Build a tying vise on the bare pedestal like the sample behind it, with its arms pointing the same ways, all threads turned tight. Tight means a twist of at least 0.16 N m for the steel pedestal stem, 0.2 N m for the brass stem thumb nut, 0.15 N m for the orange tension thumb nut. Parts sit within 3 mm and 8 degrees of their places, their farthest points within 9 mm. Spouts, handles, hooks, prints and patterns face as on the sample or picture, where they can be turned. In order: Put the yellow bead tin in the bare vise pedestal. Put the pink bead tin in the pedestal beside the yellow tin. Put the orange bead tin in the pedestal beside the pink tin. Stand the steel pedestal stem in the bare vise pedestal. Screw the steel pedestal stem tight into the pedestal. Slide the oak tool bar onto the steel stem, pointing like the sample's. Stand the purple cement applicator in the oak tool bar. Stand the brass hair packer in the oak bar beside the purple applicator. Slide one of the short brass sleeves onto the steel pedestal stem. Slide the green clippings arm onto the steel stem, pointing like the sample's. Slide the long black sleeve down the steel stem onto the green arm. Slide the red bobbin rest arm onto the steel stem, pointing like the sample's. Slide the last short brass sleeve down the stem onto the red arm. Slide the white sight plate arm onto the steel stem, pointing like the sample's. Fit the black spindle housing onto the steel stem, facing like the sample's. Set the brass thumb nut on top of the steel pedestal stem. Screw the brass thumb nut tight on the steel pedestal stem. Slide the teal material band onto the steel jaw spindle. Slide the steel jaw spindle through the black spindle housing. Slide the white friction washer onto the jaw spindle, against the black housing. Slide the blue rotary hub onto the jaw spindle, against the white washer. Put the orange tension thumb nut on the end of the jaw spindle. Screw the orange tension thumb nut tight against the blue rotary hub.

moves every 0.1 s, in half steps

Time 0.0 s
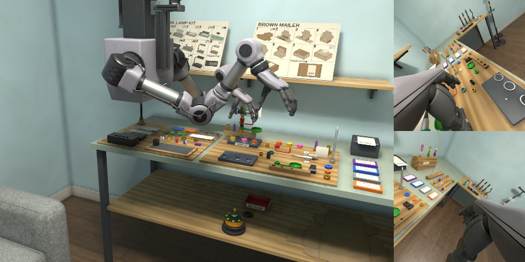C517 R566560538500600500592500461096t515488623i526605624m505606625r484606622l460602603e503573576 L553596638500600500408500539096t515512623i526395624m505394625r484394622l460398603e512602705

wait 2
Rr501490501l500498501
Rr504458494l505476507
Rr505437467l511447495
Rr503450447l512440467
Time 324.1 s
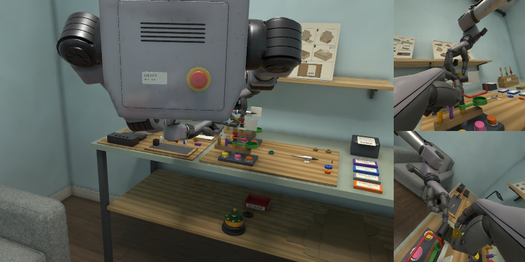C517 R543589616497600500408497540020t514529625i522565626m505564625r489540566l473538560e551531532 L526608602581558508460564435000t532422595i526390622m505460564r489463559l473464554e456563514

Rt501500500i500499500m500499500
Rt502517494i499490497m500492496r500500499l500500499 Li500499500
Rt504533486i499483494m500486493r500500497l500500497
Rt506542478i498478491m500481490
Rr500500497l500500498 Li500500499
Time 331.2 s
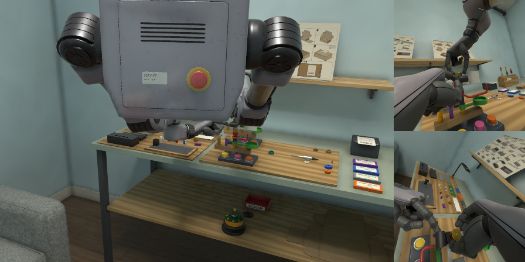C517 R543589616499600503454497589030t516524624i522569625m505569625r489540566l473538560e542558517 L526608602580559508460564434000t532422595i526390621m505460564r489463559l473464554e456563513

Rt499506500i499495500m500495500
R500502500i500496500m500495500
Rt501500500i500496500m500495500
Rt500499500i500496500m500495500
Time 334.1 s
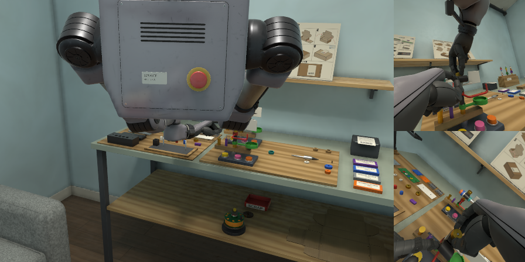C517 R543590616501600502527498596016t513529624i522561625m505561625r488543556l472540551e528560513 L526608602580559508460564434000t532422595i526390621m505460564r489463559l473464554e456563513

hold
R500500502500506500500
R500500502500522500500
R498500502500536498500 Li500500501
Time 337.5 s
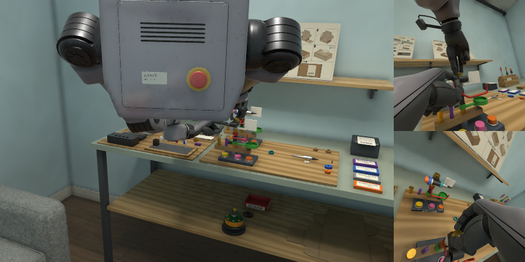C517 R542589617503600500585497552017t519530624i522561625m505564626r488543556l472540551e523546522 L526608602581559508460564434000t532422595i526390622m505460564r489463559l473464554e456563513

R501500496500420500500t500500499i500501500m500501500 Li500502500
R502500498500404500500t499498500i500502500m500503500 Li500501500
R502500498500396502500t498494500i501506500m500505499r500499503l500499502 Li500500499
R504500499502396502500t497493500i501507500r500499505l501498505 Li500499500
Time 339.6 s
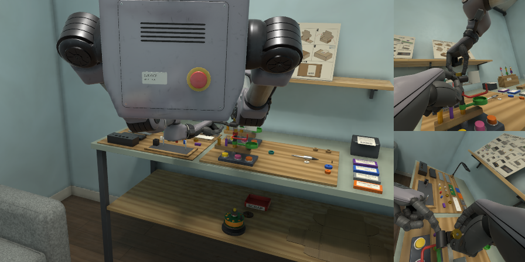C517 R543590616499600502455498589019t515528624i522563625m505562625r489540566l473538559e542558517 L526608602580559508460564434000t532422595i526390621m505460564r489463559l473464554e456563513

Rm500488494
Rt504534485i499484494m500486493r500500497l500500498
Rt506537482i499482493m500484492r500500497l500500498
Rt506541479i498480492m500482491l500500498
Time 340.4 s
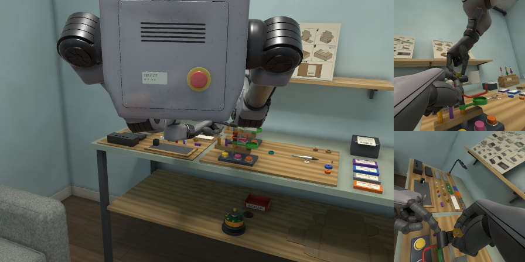C517 R543590616499600502465498594016t513531624i522562625m505561624r488541558l473539553e541558516 L526608602581559508460564434000t532422595i526390621m505460564r489463559l473464554e456563513

R498498502502558500500t506535484i499483494m500485493r500501498l500501498
R500498502502556498500t508534485i499485494m500486493r500501499 Li500501500
R502498502500536498500t511533485r500501499l500501499 Li500499500
R501498504500516498500t513532486i499487495r500501499 Li500501500
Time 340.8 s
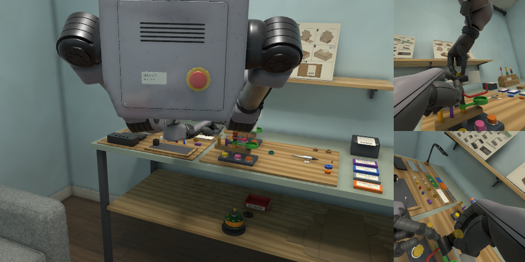C517 R542590616500600502495498600016t510531624i522560624m505563625r488542556l472540551e534561513 L526608602580559508460564434000t532422595i527388621m505460564r489463559l473464554e456563513

Li500501500
R504498503 Li500502500
R504498503500504500500
R504498503500520500500t511533485
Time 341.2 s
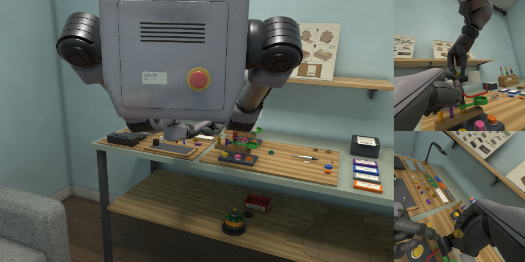C517 R542590616500600502498498600016t512530624i522560624m505563625r488543556l472540551e533561514 L526608602580559508460564434000t532422595i527389621m505460564r489463559l473464554e456563513

R504498503500538500500
R504498503502544498500 Li500502501
R504498503502542498500t511534485i499487495m500484493
R504498503500526498500
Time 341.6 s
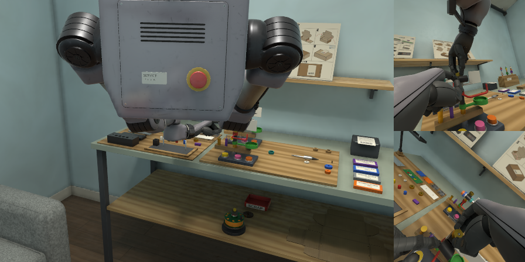C517 R542590616501600503525497597016t513530624i522560624m505563625r488543556l472540551e529560513 L526608602580559508460564434000t532422595i526389621m505460564r489463559l473464554e456563513

R504498503500512500500
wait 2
Rt509527490i499490497m500488495
Rt503509498i500497499m500496499
Rt500499500i500501500m500501500 Li500502501
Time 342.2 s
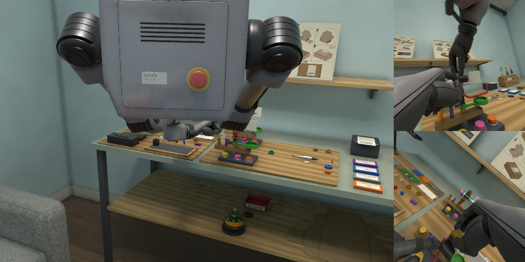C517 R542590616501600502527498596017t513530624i522560624m505563625r488543556l472540551e528560513 L526608602580559508460564434000t532422595i526390621m505460564r489463559l473464554e456563513

hold
Ri500501500m500501500
Rt501501500i500501500m500501500
Rt501499500i500503500m500503500
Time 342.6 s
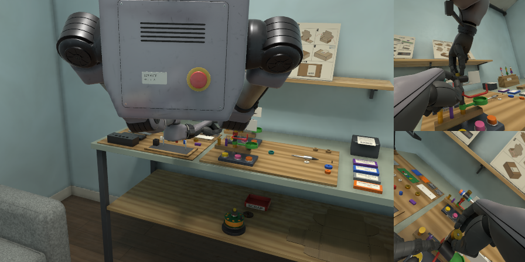C517 R542590616501600503528497596022t512527624i522563625m505564625r488543556l472540551e528560513 L526608602581559508460564434000t532422595i526390622m505460564r489463559l473464554e456563513

Rt501494499i501508500m500507500r500499503l500499502
Rt502494499m500505500r500498506l500499504
Rt502497500i500504501r500497507l500499504
Rt501500501r500499506l500499505 Li500501500
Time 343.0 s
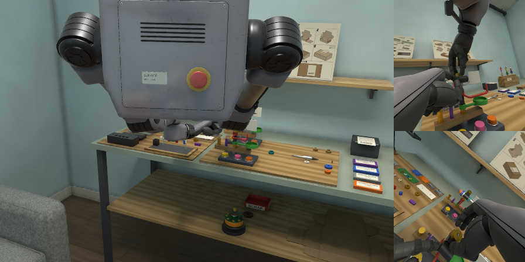C517 R542589616501600503528497596033t515522624i523570625m505570625r489540562l473539555e528560513 L526608602581559508460564434000t532422595i526390622m505460564r489463559l473464554e456563513

Rr500500504l500499504
Rt500501500r500500503l500499504
Rt500501500i500501500
hold
Rt500502500i500497500m500499500
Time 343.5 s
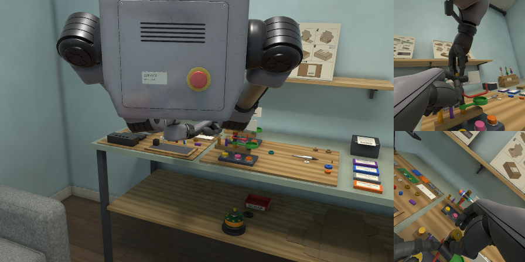C517 R542589616501600503528497596032t515523624i523570626m505570625r489540566l473538560e528560513 L526608602581559508460564434000t532422595i526390621m505460564r489463559l473464554e456563513

Rt500505500i499494500m500496500
Rt500505500
Rt500505500i499494500m500496500
Rt500499500i499494500m500496500
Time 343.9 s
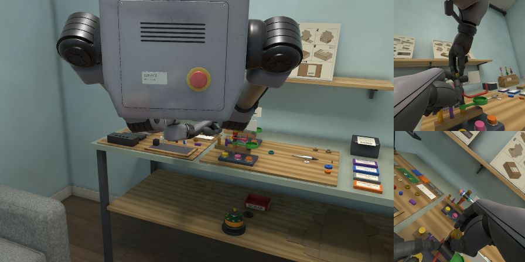C517 R542590616501600503528497596022t515527625i522563626m505565625r489540566l473538560e528560513 L526608602580559508460564434000t532422595i526390621m505460564r489463559l473464554e456563513

Rt500499500i499494500m500496501
Ri500498499m500496500
Ri500499499m500495500
Rm500497500
Rt501515497i499491498m500494498r500500499l500500499
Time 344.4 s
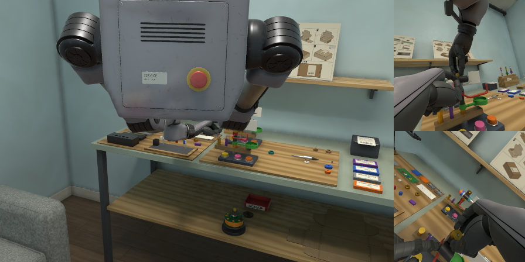C517 R542589617501600503528497596021t515525625i522561625m505561626r489540566l473538560e528560513 L526608602581559508460564434000t532422595i526390621m505460564r489463559l473464554e456563513

Rt503528491i499485495m500489494r500500497l500500497
Rt504536485i498481493m500484491
Ri498481492m500484491r500500497l500500498
Rt503528490i499484494m500486494r500500497l500500498 Li500500501
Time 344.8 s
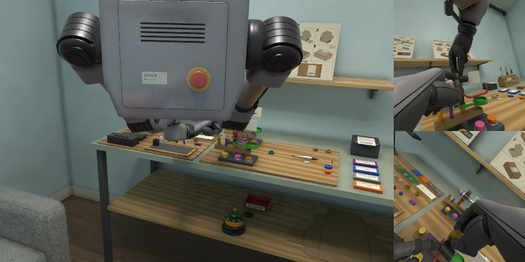C517 R542590616501600503528497596016t515529624i522559625m505561625r489540563l473538557e528560513 L526608602580559508460564434000t532422595i526390621m505460564r489463559l473464554e456563513

Rt502526491l500500498
Rt502525491i499485495m500487494r500500497l500500498 Li500501500
Rl500500498 Li500499499
Rr500501497l500501498 Li500499499
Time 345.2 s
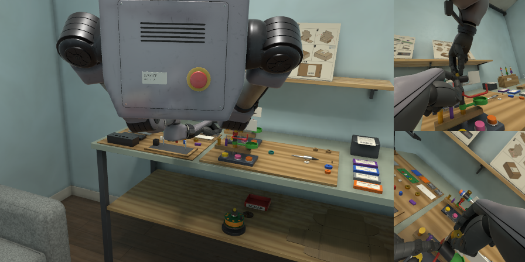C517 R542589616501600503528497596016t515528624i521559626m505561625r489540559l473538554e528560513 L526608602580559508460564434000t532422595i526390621m505460564r489463559l473464554e456563513

Li500501500
R502502498500506500500r500501498l500501498 Li500501500
R502502498500516500500
R500502500498524498500t502527491i499484494r500501499l500501498
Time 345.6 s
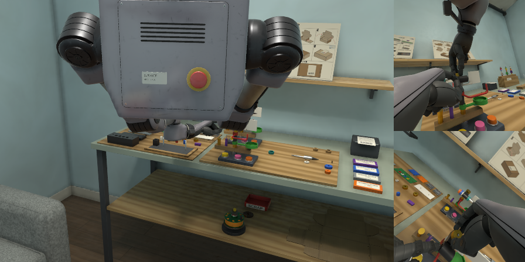C517 R542589617501600503533497594016t514529624i521559626m505561626r488541557l473539552e527560513 L526608602580559508460564434000t532422595i526390621m505460564r489463559l473464554e456563513

R500502500498528498500t503530488i499483493m500485492r500502499
R502500498500528500500t505533486i499482492m500483491
R502500498500528500500t507535485i499482492m500482491
R502500498500520500500
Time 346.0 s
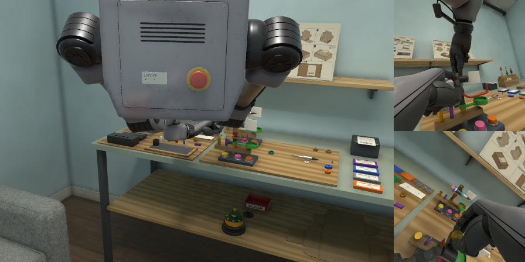C517 R542589617501600502551497586016t511529624i521558625m505561625r488543556l472540551e525557515 L526608602580559508460564434000t532422595i526390621m505460564r489463559l473464554e456563513

hold
Li500501501
hold
Rt510535485
hold
L505500497
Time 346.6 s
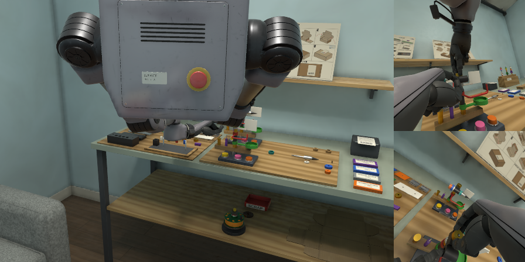C517 R542589617501600503554497584015t511529624i521557625m505561626r488543556l472540551e525557515 L526608602580559508460564434000t532422595i526390622m505460564r489463559l473464554e456563513

L507500497
Rt511535485
L509502495
hold
R502500498500502500500 L509500495
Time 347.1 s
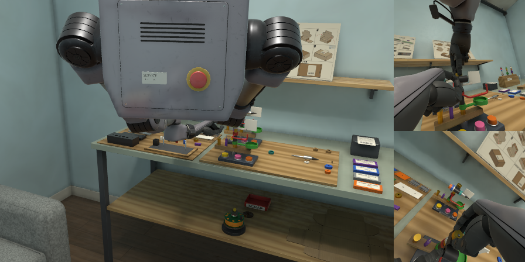C517 R542589617502600502554497584015t512529624i521557625m505561626r488543556l472540551e525557515 L526608602581559509460564434000t532422595i526390622m505460564r489463559l473464554e457563513

L509500495500502500500i500500499
hold
hold
Li500501501
Rt511535485m500481490 Li500500501
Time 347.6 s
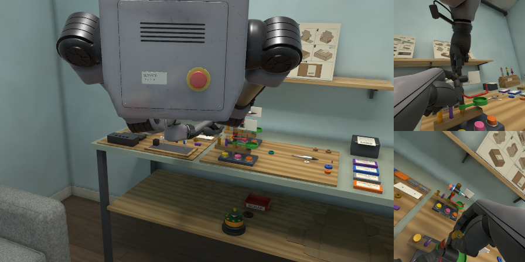C517 R542589617501600503554497584015t513529624i521557625m505561626r488543556l472540551e525557515 L527608602581558509461564434000t532422595i527390621m505460564r489463559l473464554e457563513

Li500501501
hold
Rt504532486m500480490
hold
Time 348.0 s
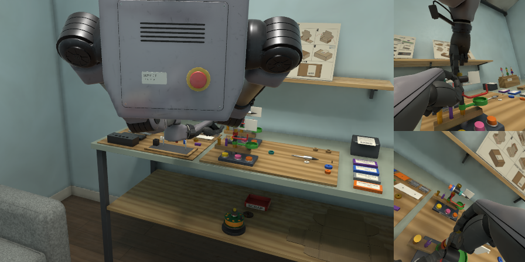C517 R542589617501600503554497584000t525544620i521553624m505559625r488543556l472540551e525557515 L527608602581558508461564434000t532422595i526390622m505460564r489463559l473464554e457563513

Rt495520490i499485494m500483492
Ri499484493
Ri499483493m500484492 L507502495
Rt495518491i499482493m500483492 L509502495i500499500
Rm500483491 L509502493
